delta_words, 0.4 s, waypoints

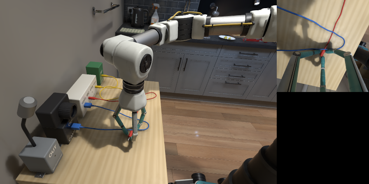R 0 430 341, 1 100 1, 95 0 -30, 21, tips 0 -17 200, 15 9 199, -15 8 200. Camera 445, 4 58 82, 100 -6 0

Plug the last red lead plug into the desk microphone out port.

R down 3 tipaway 0 close 21t500505500i495496500m504497500
